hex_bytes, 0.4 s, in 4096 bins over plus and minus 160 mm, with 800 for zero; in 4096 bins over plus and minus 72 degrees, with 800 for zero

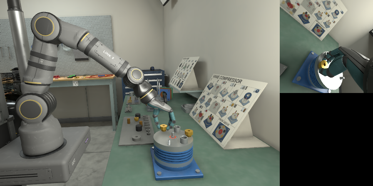R 79 250 579, -1 100 1, 98 1 -19, 21, tips 12 22 104, 20 56 106, 5 55 105. Base. Camera 368, -1 20 98, 100 4 0

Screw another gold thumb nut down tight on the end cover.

7F780C7F07F67FCD3CED3800800800800800800800800800800800800
